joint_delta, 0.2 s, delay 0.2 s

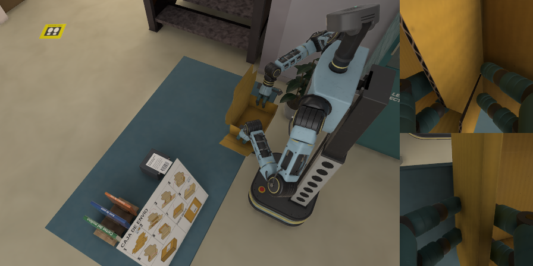R joints 24 53 -64 117 55 -62 -33, 328 -115 821, 1 35 -94, 2 93 35, 4, tips 19 -11 127, 19 9 128, -19 9 128, -19 -11 127. L joints -9 46 -35 128 30 -66 -46, 330 130 836, 26 -32 -91, 13 95 -29, 24, tips 18 21 132, 19 -19 131, -19 -19 131, -19 19 131. Torso joints 777. Base. Camera 108 932 2121, 29 -46 -84, -88 -48 -4

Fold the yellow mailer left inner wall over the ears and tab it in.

R560371429465360267626496t500513493i500476485m500475484r500525485 L660416469508553161563505t500502500i500495500m500495500r500505500 T499 B500500500
